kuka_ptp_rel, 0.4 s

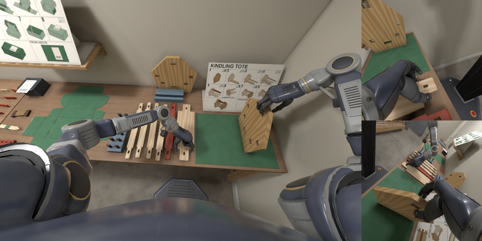R joints 68 69 -69 72 101 -101 -85, 447 -356 1129, 0 0 -100, -1 100 0, 41, tips 15 19 124, 24 74 125, 7 75 125, -10 40 66, -21 39 60. L joints 34 49 -103 76 100 -62 -48, 311 -1 924, -47 0 -88, 0 100 0, 41, tips 15 -8 125, 15 -83 125, 6 -44 74, -10 -40 66, -21 -39 59. Torso joints 759. Base. Head 4 60. Camera 100 3 1604, 50 3 -87, 6 -100 0

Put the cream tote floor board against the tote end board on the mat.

R: PTP_REL {A1 0.13, A2 0.00, A3 0.05, A4 0.36, A5 0.05, A6 -0.05, A7 0.25}
R: GRIP(40.4)
L: GRIP(41.4)
L: SET_thumb({thumb_x -0.7, thumb_y -3.1, thumb_z -0.1})
